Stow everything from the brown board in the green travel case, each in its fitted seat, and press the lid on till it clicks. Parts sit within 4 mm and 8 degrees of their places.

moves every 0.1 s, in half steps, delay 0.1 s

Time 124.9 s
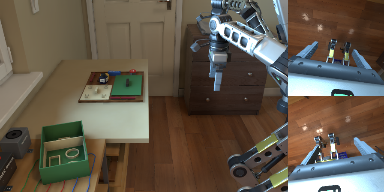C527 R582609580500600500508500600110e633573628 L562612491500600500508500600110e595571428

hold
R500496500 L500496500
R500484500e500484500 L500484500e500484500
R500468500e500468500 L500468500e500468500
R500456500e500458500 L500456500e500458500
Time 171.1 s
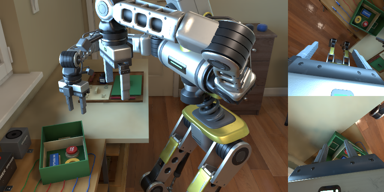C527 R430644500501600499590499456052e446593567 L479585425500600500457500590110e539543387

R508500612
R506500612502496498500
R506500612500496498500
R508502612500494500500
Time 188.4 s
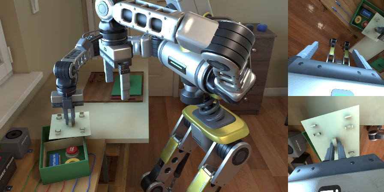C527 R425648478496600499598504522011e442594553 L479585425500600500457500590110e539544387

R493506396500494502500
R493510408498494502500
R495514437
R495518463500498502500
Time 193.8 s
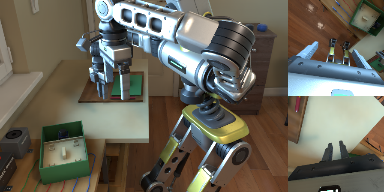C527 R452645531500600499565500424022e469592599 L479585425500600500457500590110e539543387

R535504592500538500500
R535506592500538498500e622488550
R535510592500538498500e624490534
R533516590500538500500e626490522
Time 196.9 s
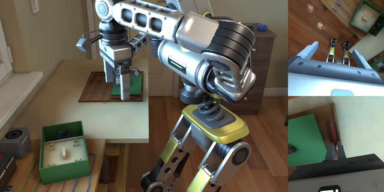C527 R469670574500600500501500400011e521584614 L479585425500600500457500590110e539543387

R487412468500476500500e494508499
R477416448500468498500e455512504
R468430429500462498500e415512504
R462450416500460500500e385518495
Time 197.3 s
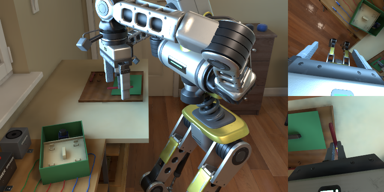C527 R466652568499600500516500401011e520585614 L479585425500600500457500590110e539543387

R459464407498460500500
R457476405498460500500
R456486403500460500500
R456494403500462500500
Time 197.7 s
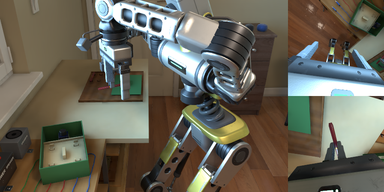C527 R459643552500600500541500409011e494589612 L479585425500600500457500590110e539544387

R456498403500462500500
R456500401500462500500
R456500401500460500500e405506417 Le500500498
R456500403498460502500
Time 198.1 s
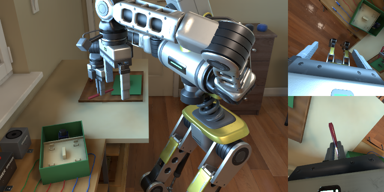C527 R448642528500600501568500426011e467592597 L479585425500600500457500590110e539544387

R456500403498462502500
R458500403498462500500
R456500403500462500500
R456500403500460502500
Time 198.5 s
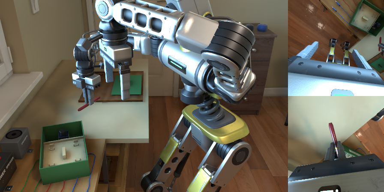C527 R439642507501600500586500449011e451593578 L479585425500600500457500590110e539544387

R456500403498460502500
R455500405498462502500
R455502405500462502500
R456504403500460502500
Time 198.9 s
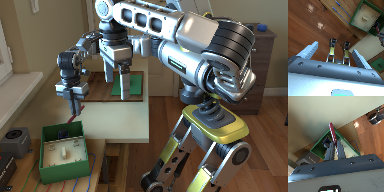C527 R429642486500600500597500476011e443594556 L479585425500600500457500590110e539544387

R456510403498460502500
R455520407498462502500
R456530411500462500500
R461544422500464502500
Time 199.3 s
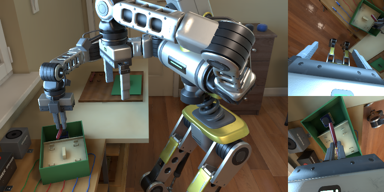C527 R420644465500600500600500505011e441594534 L479585425500600500457500590110e539544387

R468556439498468502500
R479554465498480502500
R490544486
R496526497
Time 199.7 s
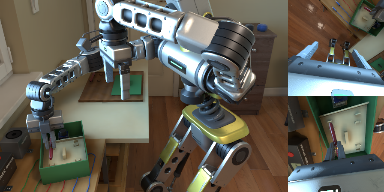C527 R414655451500600500596500527011e445598516 L479585425500600500457500590110e539544387

R498512502
R498504502
hold
hold
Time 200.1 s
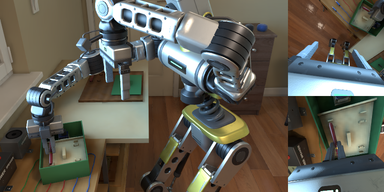C527 R414658451500600500596500528011e446600516 L479585425500600500457500590110e539544387

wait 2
R500504502
R499506504500502500500
R500508502
R500508500
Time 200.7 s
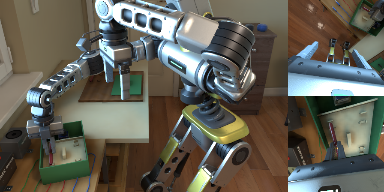C527 R413659451500600500596500527011e446600516 L479585425500600500457500590110e539544387

R500512500
R500512500
R500510500
R500508500
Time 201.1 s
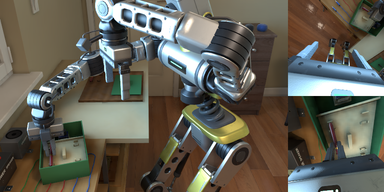C527 R413661451500600500596500527011e446601516 L479585425500600500457500590110e539544387

hold
hold
R500502500500500500511
hold
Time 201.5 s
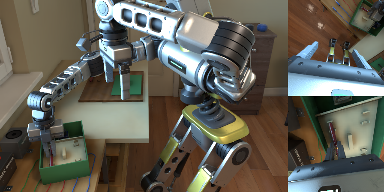C527 R413662451500600500596500527011e446601516 L479585425500600500457500590110e539544387

hold
hold
R500496500
R500478502
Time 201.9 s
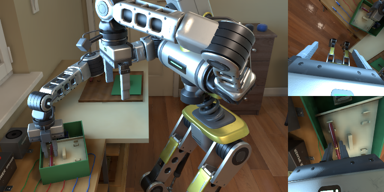C527 R413663451500600500596500527022e446602516 L479585425500600500457500590110e539544387

R501458510
R502450539500502498500
R502456569500504498503
R502468595500504500500
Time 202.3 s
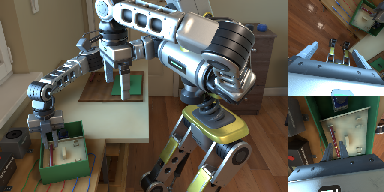C527 R414654457500600500597500526022e444598521 L479585425500600500457500590110e539544387

R505480608500504500500
R504488614500506500500
R504494614500506498500
R504498614500504498500
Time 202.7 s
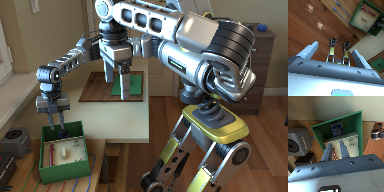C527 R414650480499600499598501522025e441596544 L479585425500600500457500590110e539544387

R506500614500504498500
R504500614502506498500
R504502614e535488592
R504502614500504500500
